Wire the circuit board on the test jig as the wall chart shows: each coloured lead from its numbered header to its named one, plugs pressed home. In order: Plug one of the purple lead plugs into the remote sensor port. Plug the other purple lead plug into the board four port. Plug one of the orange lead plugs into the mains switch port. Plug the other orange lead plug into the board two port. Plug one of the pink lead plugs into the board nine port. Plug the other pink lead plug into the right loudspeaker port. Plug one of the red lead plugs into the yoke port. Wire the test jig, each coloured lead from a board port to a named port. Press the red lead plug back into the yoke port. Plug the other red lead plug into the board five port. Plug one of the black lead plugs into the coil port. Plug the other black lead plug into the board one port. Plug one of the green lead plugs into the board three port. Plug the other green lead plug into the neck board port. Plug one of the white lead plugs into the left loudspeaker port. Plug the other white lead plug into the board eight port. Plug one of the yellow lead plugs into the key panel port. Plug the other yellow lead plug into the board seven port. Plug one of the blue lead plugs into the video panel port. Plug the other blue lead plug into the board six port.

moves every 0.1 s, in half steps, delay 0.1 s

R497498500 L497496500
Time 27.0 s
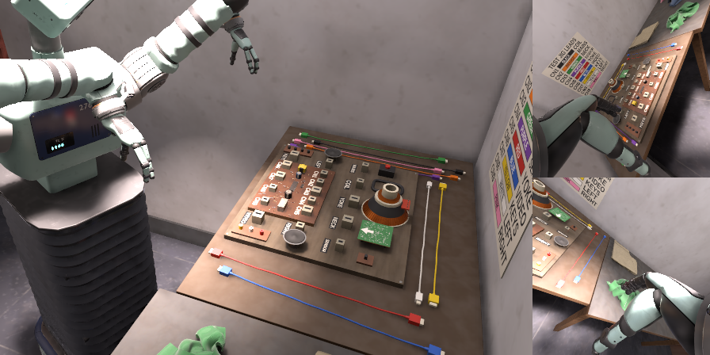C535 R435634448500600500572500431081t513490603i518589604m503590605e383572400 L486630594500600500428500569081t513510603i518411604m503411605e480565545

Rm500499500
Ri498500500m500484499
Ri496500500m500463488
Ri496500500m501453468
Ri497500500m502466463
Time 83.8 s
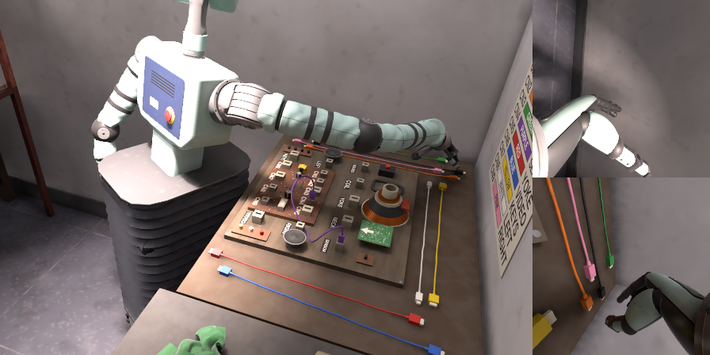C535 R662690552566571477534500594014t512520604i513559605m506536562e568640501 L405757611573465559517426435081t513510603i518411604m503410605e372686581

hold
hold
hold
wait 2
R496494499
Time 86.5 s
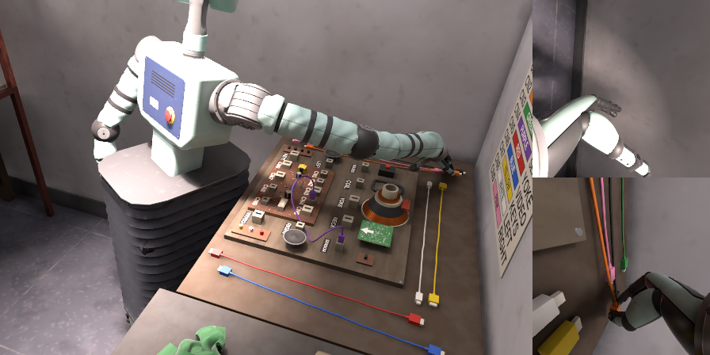C535 R661694552568571481528500596003t513528604i513552605m506536556e568642499 L405757611573465559517426435081t513510603i518411604m503410605e372686581

R468404495503480514500t500505499i500495499m500501498
R452404494504472521500t501506498i501494498
R439412492504464527500t501508498i501493498
R428424492502458531500t501509497i502491497m500501499
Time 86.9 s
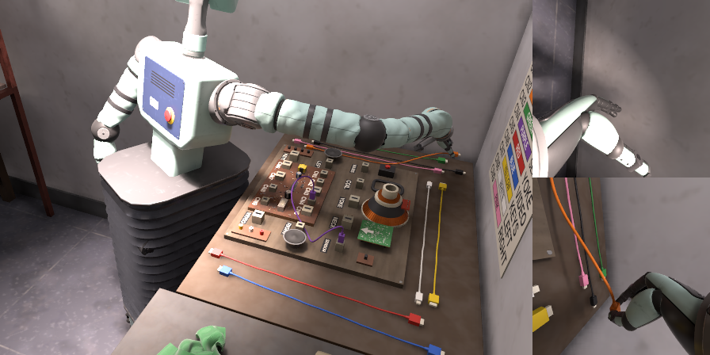C535 R652675550559580494509501600003t513528604i513552605m506537554e567629488 L405757611573465559517426435081t513510603i518411604m503410605e371686581

R422434495501454535500t501510497i502490497
R419446495497452537500
R417458495494452537500t501511497i501489496
R412470496491450537500
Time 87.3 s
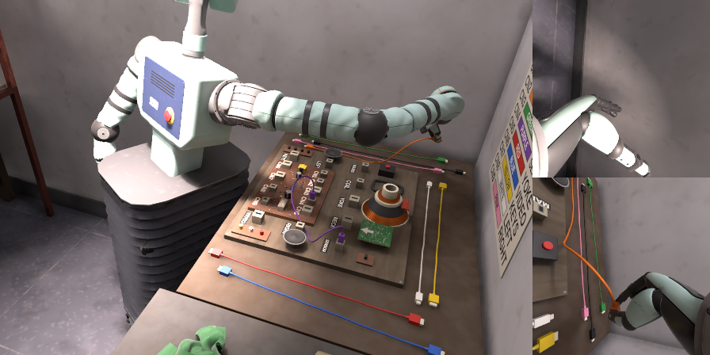C535 R636665549540592507479501598003t513529604i514551605m506538553e566624485 L405757611573465559517426435081t513510603i518411604m503410605e371686581

R412478496488450537500
R412488496483450537500
R412496496480450534500
R412506499477452531500
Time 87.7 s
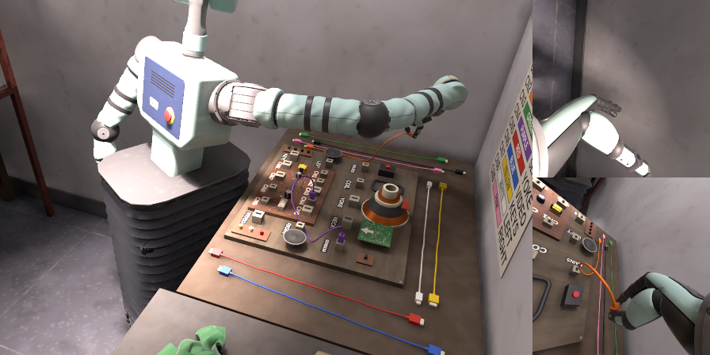C535 R614662548508600505440501580003t512529604i513551605m506538553e567619489 L405757611573465559517426435081t513510603i518411604m503410605e371686581

R414516500473452529500
R417528500471450528500
R419540500470452524500
R429556502471456519500
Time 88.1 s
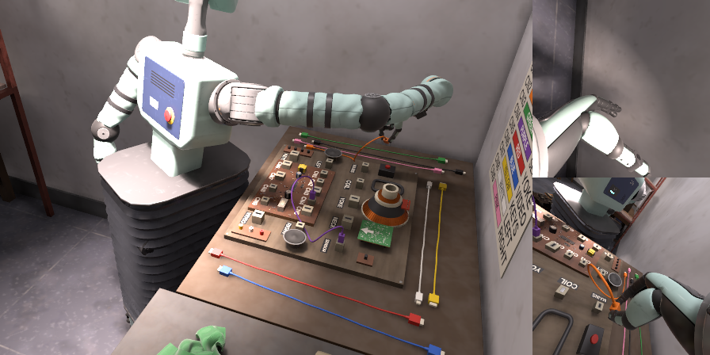C535 R596669547491598484416501554003t512529604i513551605m506538553e569619496 L405757611573465559517426435081t513510603i518411604m503410605e371686581

R441566502476462515500
R462562501481474510500
R480548500490486504500
R490528501496494501500t501510497i502491497
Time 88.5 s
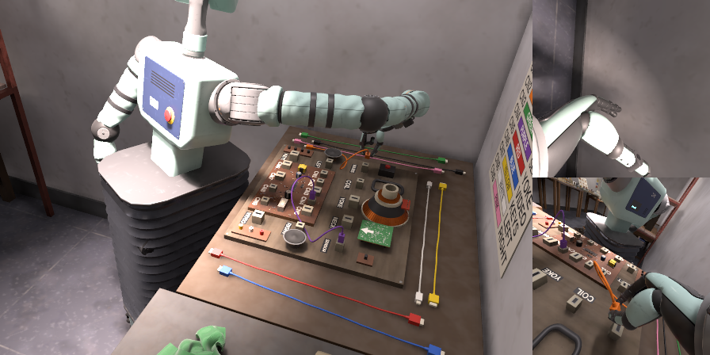C535 R587683547488594468406500535003t512529604i513551605m506538553e570624503 L405757611573466559517426435081t513510603i518411604m503410605e371686581

R494512500t501505499i501495499
R497502500t500504499i500496499
Ri500496499m500500501
hold
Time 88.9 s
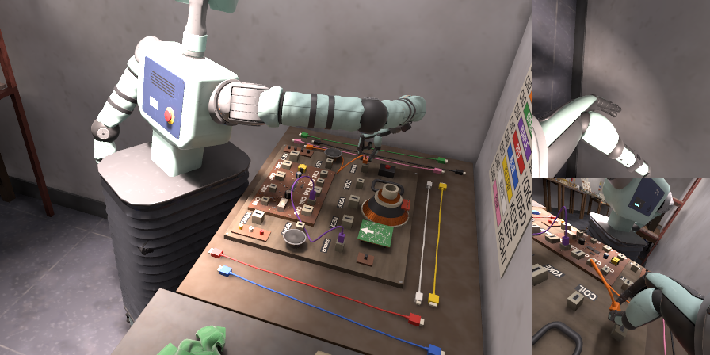C535 R587685547488594467406500534004t512528604i513552605m506538553e570625503 L405757611573465559517426435081t513510603i518411604m503410605e371686581

hold
R499498499
hold
hold
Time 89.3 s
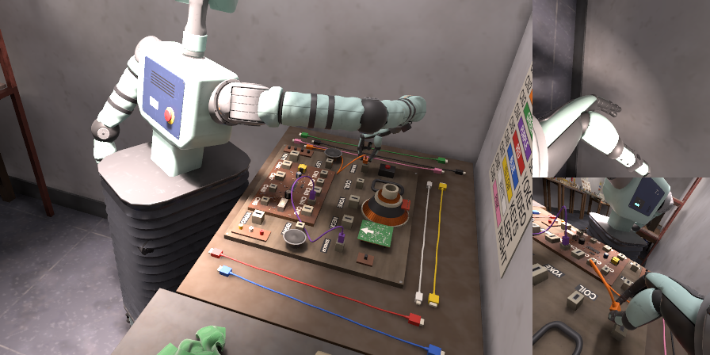C535 R587685547488594467406500534004t512528604i513552605m506538554e570626503 L405757611573465559517426435081t513510603i518411604m503410605e371686581

R497496500
R499500501497502500500
R501510504490506496500
R501518507487508496500
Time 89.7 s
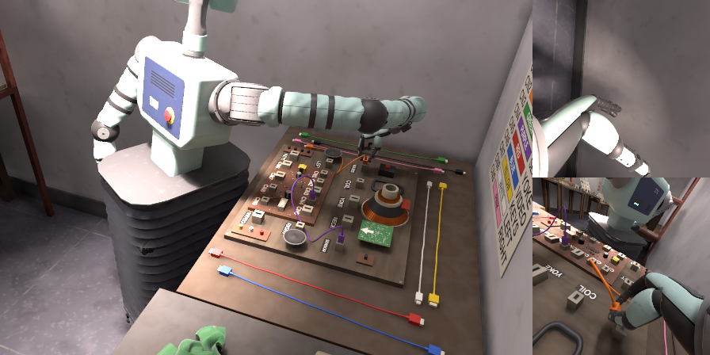C535 R588686547489593464407503536004t512528604i513552605m506538554e570626505 L405757611573465559517426435081t513510603i518411604m503410605e371686581

R500516506
R500510506503500497500
R501502507513500493500
R501494507519500490500
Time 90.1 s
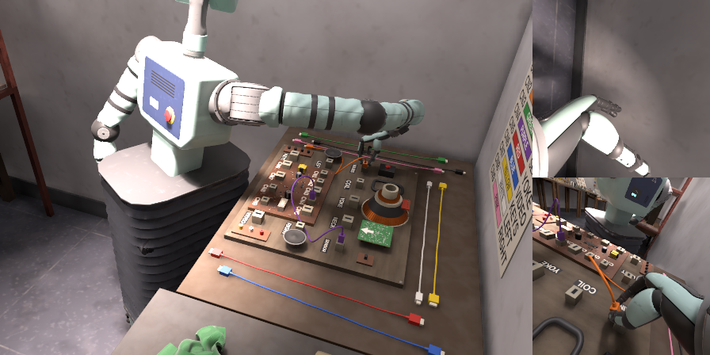C535 R588689549490593466408505538004t512528604i513552605m506538554e570628505 L405757611573465559517426435081t513510603i518411604m503410605e371686581

R501492507521498490500
R501494507523500492500
R500496508523500492500
R500496506518498493500
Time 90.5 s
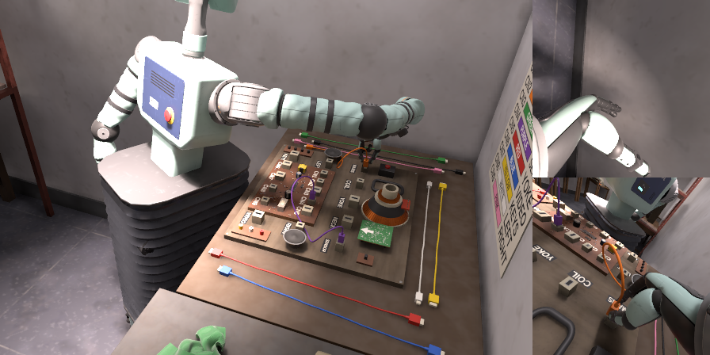C535 R589689551497598482408505538004t512528604i513552605m506538554e569628499 L405757611573465559517426435081t513510603i518411604m503410605e371686581

R500496503514500495500
R499494504510500496500
R499494501
R497490500
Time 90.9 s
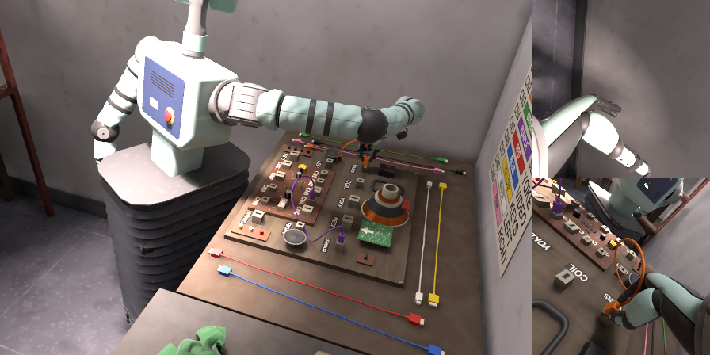C535 R589688552500599489408505538004t512528604i513552605m506538554e569628496 L405757611573465559517426435081t513510603i518411604m503410605e371686581

R497478500
R499474501
R500486506
R500498508
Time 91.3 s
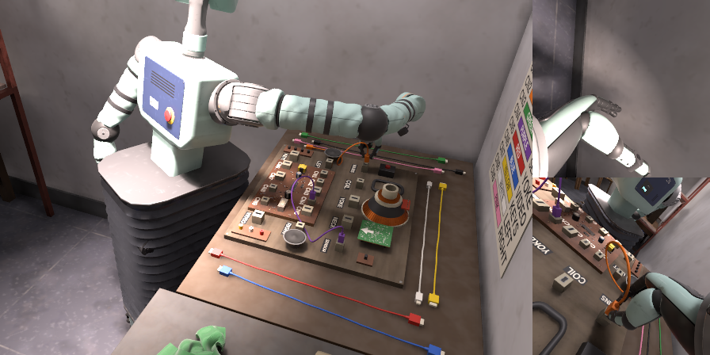C535 R590685553500599489408505538004t512528604i513552605m506538554e569627496 L405757611573465559517426435081t513510603i518411604m503410605e371686581

R500504506
R500502503
R499500501
hold
